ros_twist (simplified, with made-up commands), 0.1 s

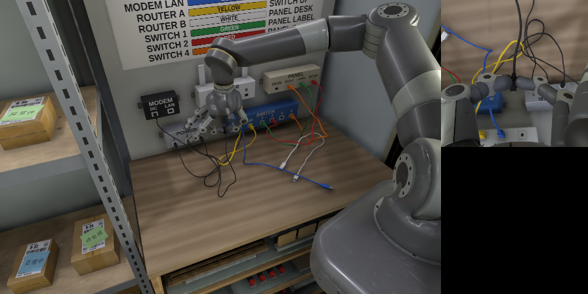R 657 -1 200, 16 -8 -98, 44 90 0, 5, tips 0 -16 157, 30 118 163, 0 12 160, -30 126 155. Base. Camera 2 438 711, 68 -44 -59, -56 -82 -4

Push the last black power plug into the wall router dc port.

twist: {linear: {x: 0.210, y: -0.083, z: 0.070}, angular: {x: -0.18, y: -0.03, z: 0.77}}
gripper: {position: 0.000}
thumb: {thumb_x: 0.000, thumb_y: 0.000, thumb_z: 0.000}
index: {index_x: 0.000, index_y: 0.000, index_z: 0.000}
middle: {middle_x: 0.000, middle_y: 0.000, middle_z: 0.000}
ring: {ring_x: 0.000, ring_y: 0.000, ring_z: 0.000}
cmd_vel: {linear: {x: 0.000, y: 0.000}, angular: {z: 0.00}}
